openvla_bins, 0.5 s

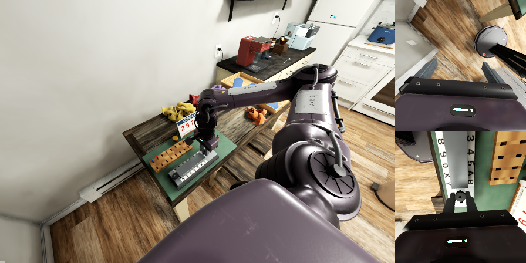R 36 96 681, 0 67 75, -66 -56 50, 24. L -481 162 248, 0 67 74, 99 8 -7, 110. Base. Head -42 48. Camera 660, 0 -67 -74

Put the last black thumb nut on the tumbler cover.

127 135 134 128 129 129 0 128 128 128 128 128 128 255 128 128 128 128 128
